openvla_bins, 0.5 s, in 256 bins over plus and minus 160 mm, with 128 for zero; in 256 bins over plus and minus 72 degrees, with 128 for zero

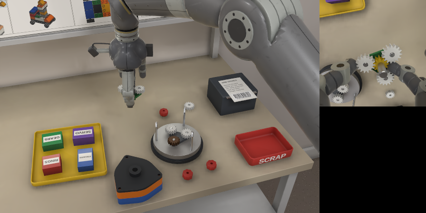R -82 -43 1029, 0 76 64, 0 -64 76, 51, tips 0 -39 176, 30 94 176, 0 35 178, -30 95 176. Base. Camera 1514, 0 -79 -61

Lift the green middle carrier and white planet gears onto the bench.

127 172 163 128 128 128 61 128 128 128 128 128 128 128 128 128 128 128 128 128 128 128
